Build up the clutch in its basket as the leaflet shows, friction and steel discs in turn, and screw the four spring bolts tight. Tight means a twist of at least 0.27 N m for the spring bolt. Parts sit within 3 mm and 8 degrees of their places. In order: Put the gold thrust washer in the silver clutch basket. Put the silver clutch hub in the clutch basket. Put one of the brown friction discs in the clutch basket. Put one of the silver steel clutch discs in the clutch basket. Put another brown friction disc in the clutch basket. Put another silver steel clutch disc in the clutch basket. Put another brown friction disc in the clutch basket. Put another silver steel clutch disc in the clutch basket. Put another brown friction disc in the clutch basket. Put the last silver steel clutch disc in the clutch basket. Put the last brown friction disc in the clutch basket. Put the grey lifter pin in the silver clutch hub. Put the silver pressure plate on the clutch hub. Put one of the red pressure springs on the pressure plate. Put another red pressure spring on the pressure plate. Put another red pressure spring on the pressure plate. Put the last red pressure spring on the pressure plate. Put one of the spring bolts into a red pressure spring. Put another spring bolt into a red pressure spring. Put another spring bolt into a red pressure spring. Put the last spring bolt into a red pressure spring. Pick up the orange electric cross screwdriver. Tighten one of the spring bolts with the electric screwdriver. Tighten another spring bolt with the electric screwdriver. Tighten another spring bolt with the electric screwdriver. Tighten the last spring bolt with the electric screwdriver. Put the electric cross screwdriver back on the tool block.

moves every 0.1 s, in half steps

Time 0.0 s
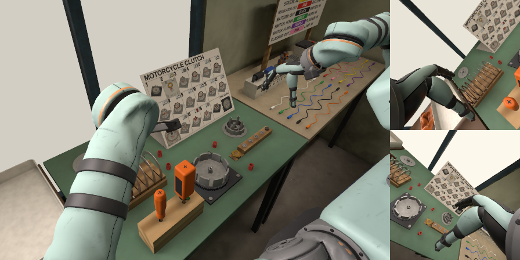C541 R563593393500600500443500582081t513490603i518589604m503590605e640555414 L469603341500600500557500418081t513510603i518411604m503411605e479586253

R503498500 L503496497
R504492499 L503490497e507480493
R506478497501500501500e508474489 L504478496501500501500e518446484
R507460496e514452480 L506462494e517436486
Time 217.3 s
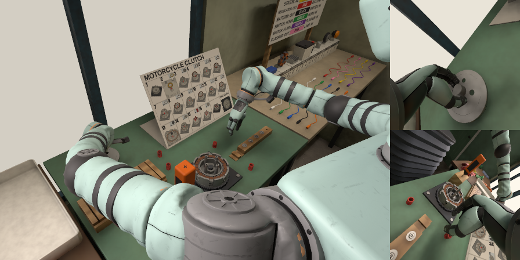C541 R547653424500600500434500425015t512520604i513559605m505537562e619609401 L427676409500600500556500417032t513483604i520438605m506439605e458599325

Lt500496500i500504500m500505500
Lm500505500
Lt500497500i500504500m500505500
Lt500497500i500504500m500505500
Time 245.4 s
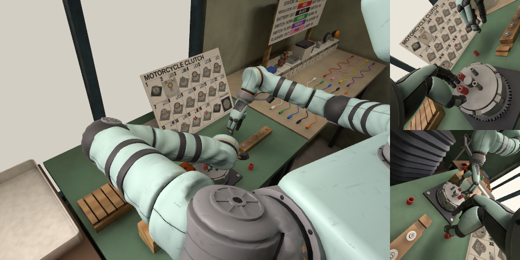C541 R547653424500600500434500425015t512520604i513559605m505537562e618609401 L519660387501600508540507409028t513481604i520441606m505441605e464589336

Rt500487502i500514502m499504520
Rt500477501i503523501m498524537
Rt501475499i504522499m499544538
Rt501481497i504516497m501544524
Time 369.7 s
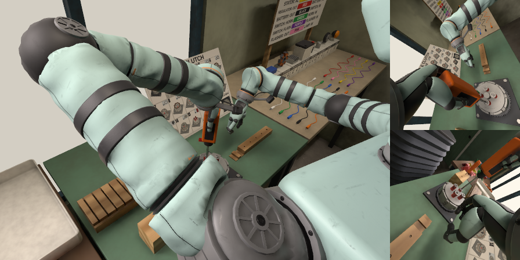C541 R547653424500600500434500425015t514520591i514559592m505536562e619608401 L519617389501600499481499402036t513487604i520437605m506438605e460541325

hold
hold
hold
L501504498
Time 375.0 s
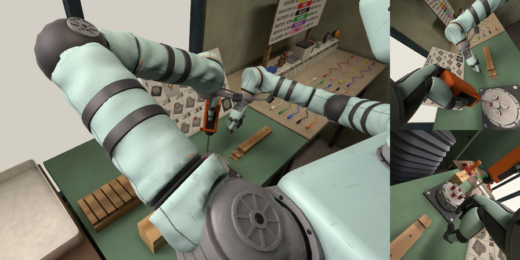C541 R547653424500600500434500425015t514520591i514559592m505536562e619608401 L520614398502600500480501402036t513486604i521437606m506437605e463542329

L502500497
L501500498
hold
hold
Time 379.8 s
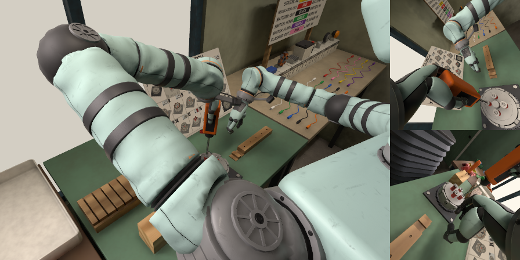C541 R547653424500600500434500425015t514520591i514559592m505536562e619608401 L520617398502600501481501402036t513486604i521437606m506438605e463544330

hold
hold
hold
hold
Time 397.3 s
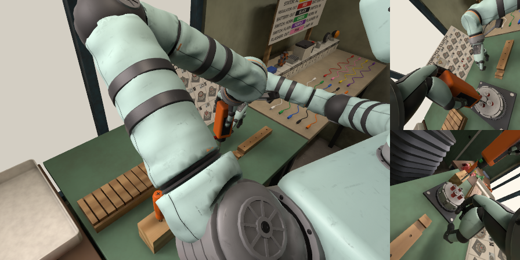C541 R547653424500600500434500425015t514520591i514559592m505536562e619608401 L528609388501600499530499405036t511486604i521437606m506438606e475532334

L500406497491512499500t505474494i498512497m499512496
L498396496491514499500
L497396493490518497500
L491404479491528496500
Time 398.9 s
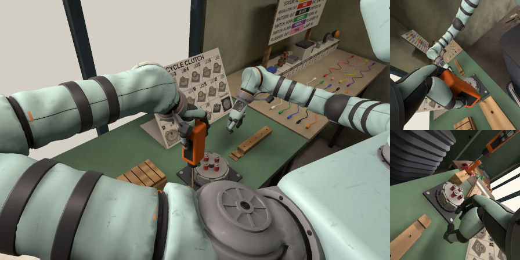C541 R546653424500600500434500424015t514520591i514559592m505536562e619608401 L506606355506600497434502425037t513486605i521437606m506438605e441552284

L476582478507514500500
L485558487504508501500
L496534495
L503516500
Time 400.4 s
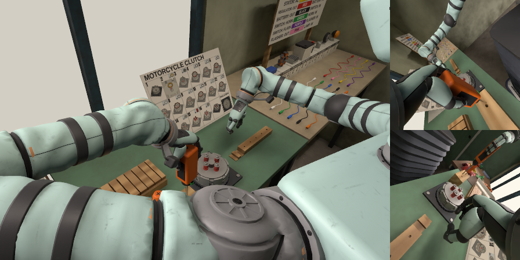C541 R546653424500600500434500424015t514520591i514559592m505536562e619608401 L503619353506600500430504428037t513486605i521437606m506438605e440559281

hold
L503496500
hold
L501496498500502500500
L501496498500514503500
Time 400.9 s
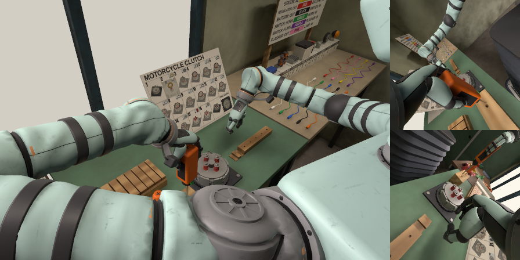C541 R547653424500600500434500425015t514520591i514559592m505536562e619608401 L503619353505600500429504430037t513486605i521437606m506438605e440559281

L502498501501526506500
L500500503501532506500
L500498503499530504500
L502498501500518503500
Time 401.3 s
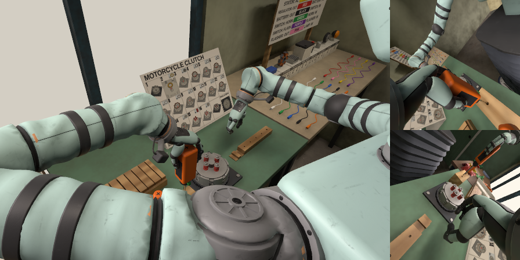C541 R546653424500600500434500425015t514520591i514559592m505536562e619608401 L502620354502600499415501447037t513486605i521437606m506438605e439561285

L501498498
L501502498
L502504497
L502506497
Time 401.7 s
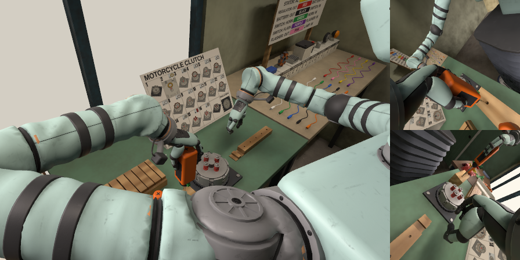C541 R547653424500600500434500425015t514520591i514559592m505536562e619608401 L502621354502600500415501448037t513486605i521437606m506438605e439562286

L501506498
hold
hold
L504496498
hold
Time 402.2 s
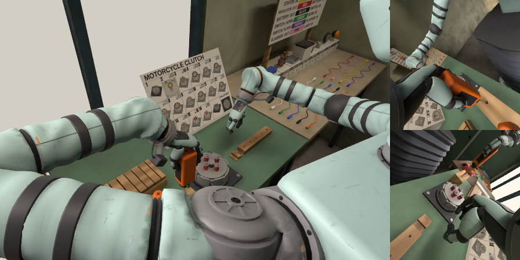C541 R546653424500600500434500424015t514520591i514559592m505536562e619608401 L502623354502600500415501448037t513486605i521437606m506438605e439563286

hold
L501506498
L501520498
L503530500
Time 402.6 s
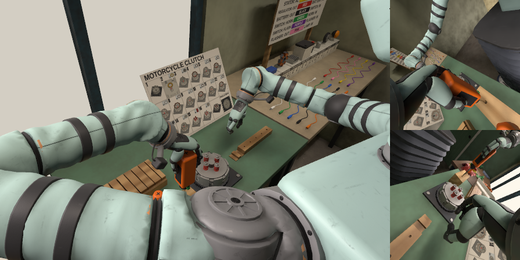C541 R547653424500600500434500425015t514520591i514559592m505536562e619608401 L502625354502600499415501448037t513486605i521437606m506438605e439564287

L504538498
L502538497e501516513
L501530498
L501520498
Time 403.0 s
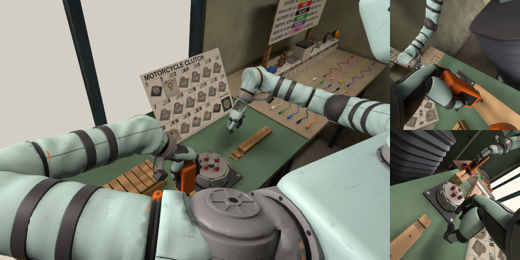C541 R546653424500600500434500425015t514520591i514559592m505536562e619608401 L502634354502600499415501448037t513486605i521437606m506438605e439568289

L502512497
hold
hold
hold
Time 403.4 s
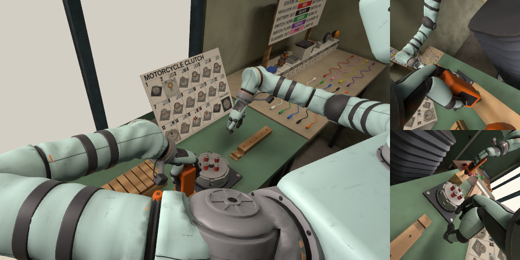C541 R547653424500600500434500425015t514520591i514559592m505536562e619608401 L502636354502600499415501448037t513486605i521437606m506438605e439569289

L503498500t502487498i499507499m500506498
Lt499500500i500501500m500501500
Lt500501500i500499500m500499500
L501494498t500501500i500498500m500498500
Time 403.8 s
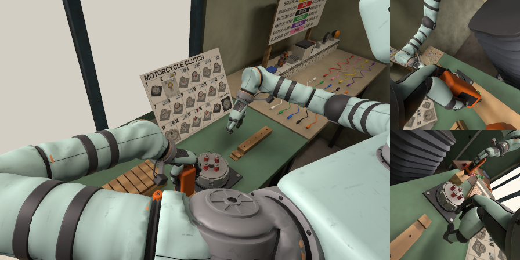C541 R546653424500600500434500425015t514520591i514559592m505536562e619608401 L502637354502600499415501448040t513489605i521436606m506437606e439570289

Lt500501500i500497500m500497500
Lt500502500i500497500m500497500
Lt500507500i500493500m500492500
Lt500511500i500488500m500488500
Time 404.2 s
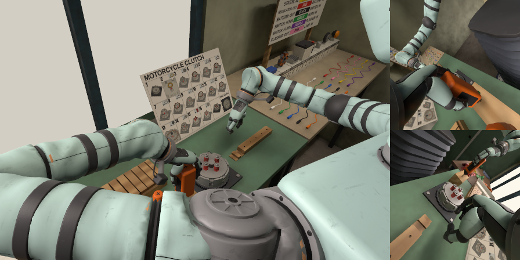C541 R547653424500600500434500425015t514520591i514559592m505536562e619608401 L502636354502600500415501448046t513491605i521432606m506433606e439569289

Lt500510500i499489500m499488500
hold
hold
hold
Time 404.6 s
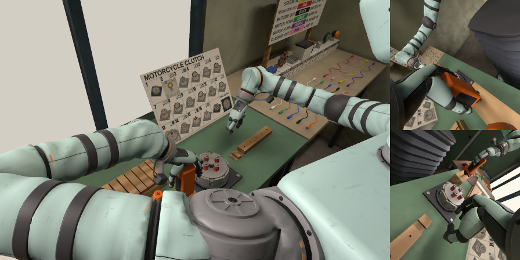C541 R547653424500600500434500424015t514520591i514559592m505536562e619608401 L502636354502600500415501448067t513501605i520421606m505421606e439569289

hold
hold
R522470496 L502482497
R542442496 L502464497
R551434498 L504448498
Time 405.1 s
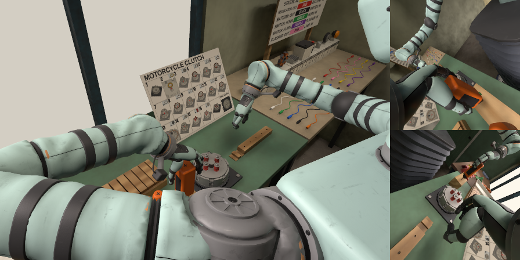C541 R552645424500600501434500425015t514520591i514559592m505536562e624606402 L502631354502600500415501448068t513501605i520421606m505421606e439567288

R547438497 L501436498
R530460497 L494430491
R511486498498500499500 L485428484
R501496498 L476436478
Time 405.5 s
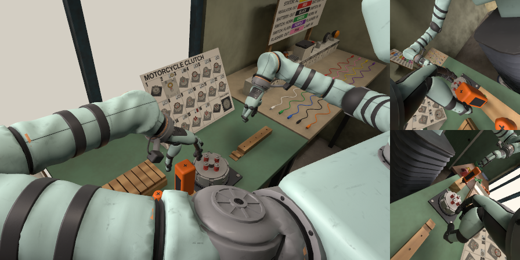C541 R557639424500600500434500425015t514520591i514559592m505536562e630603403 L500616352501600500415501448068t513501605i520421606m505421606e440560282

L474450474
L484470481
hold
hold
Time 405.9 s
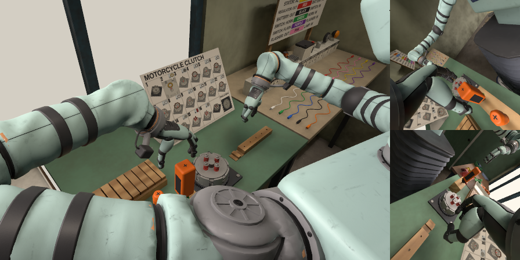C541 R557638423500600500434500425015t514520591i514559592m505536562e630603403 L497611348502600500415501448068t513501605i520421606m505421606e441556276

hold
hold
hold
L500498497
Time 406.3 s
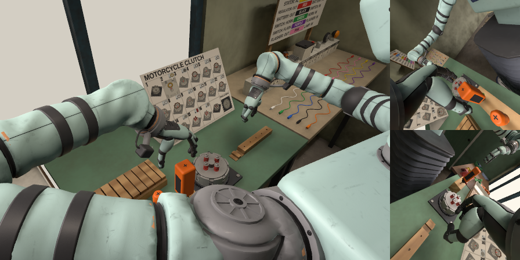C541 R557639424500600500434500425015t514520591i514559592m505536562e630603403 L497611349502600500415501448068t513501605i520421606m505421606e441556276

hold
hold
hold
hold
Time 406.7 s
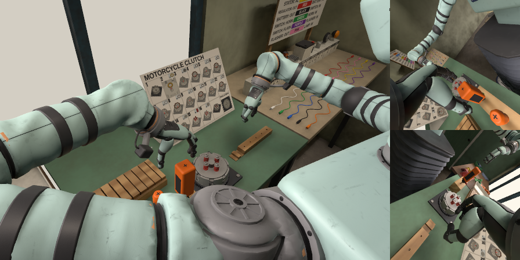C541 R557639424500600500434500425015t514520591i514559592m505536562e630603403 L497611349502600499415501448068t513501605i520421606m505421606e441556276

L501498498
hold
hold
hold
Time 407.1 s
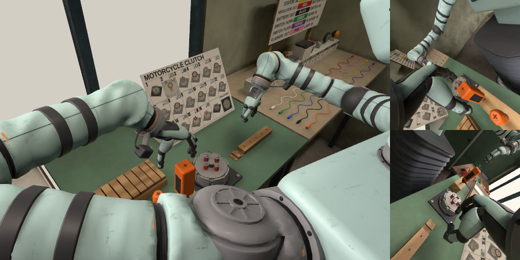C541 R557639424500600500434500425015t514520591i514559592m505536562e630603403 L497611349502600500415501448068t513501605i520421606m505421606e441556276

done
